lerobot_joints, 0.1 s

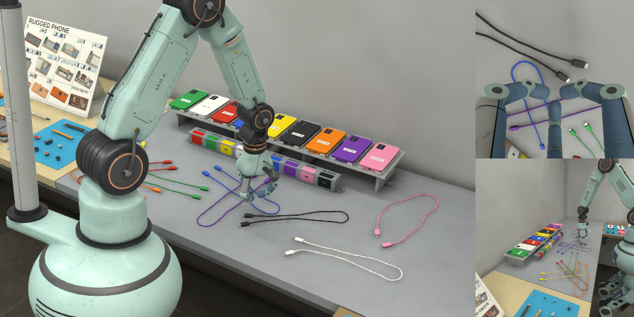R joints 23 26 127 8 21 -152, 337 -151 62, 0 0 -100, -52 85 0, 16, tips 0 -16 132, 14 8 133, -14 8 133. Torso joints 283. Base. Camera -865 -771 1019, 74 41 -53, 48 -87 0
{"j1.pos": 22.8, "j2.pos": 25.9, "j3.pos": 126.5, "j4.pos": 8.3, "j5.pos": 21.2, "j6.pos": -152.0, "grip.pos": 11, "thumb_x.pos": 0.0, "thumb_y.pos": -16.1, "thumb_z.pos": 132.4, "index_x.pos": 13.6, "index_y.pos": 8.0, "index_z.pos": 132.7, "middle_x.pos": -13.5, "middle_y.pos": 8.0, "middle_z.pos": 132.7, "t1.pos": 282.5, "forward.pos": 0.0, "left.pos": 0.0, "turn_left.pos": 0.0}

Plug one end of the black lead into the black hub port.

{"j1.pos": 24.7, "j2.pos": 28.9, "j3.pos": 126.2, "j4.pos": 10.0, "j5.pos": 18.7, "j6.pos": -156.6, "grip.pos": 11, "thumb_x.pos": 0.0, "thumb_y.pos": -16.1, "thumb_z.pos": 132.5, "index_x.pos": 13.3, "index_y.pos": 8.0, "index_z.pos": 132.7, "middle_x.pos": -13.2, "middle_y.pos": 8.0, "middle_z.pos": 132.7, "t1.pos": 282.5, "forward.pos": 0.0, "left.pos": 0.0, "turn_left.pos": 0.0}
